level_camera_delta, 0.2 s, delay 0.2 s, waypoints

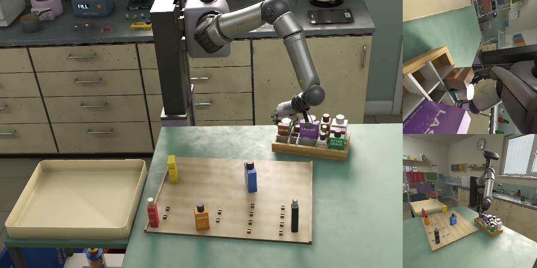R 208 1035 1530, 13 90 41, -94 -2 34, 42, tips 12 12 104, 20 67 106, 5 67 105, -8 34 55. Base. Camera 1102, -5 57 82, 100 8 0

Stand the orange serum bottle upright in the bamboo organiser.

R490463484500500500501t500501500i500501500m500500500r500500501 B500500500
